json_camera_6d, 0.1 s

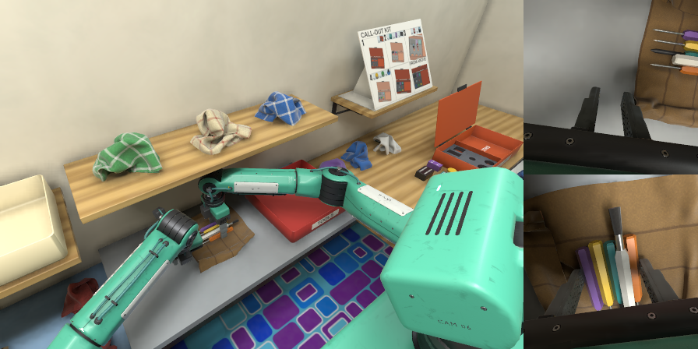R -150 180 991, 0 79 61, 58 50 -65, 70. L -232 239 833, -19 55 81, 84 -34 43, 27. Base. Camera 1605, -1 -79 -61
{"right": {"position": [-0.150, 0.180, 0.991], "rotation": [0.815, -0.357, 0.457, 0.579, 0.498, -0.645], "gripper": 0.070}, "left": {"position": [-0.232, 0.239, 0.833], "rotation": [-0.514, -0.761, 0.397, 0.837, -0.342, 0.427], "gripper": 0.027}, "base": [0.000, 0.000, 0.000]}

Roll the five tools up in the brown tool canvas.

{"right": {"position": [-0.151, 0.179, 0.993], "rotation": [0.814, -0.361, 0.456, 0.581, 0.504, -0.639], "gripper": 0.065}, "left": {"position": [-0.232, 0.239, 0.833], "rotation": [-0.513, -0.761, 0.397, 0.837, -0.342, 0.427], "gripper": 0.027}, "base": [0.000, 0.000, 0.000]}
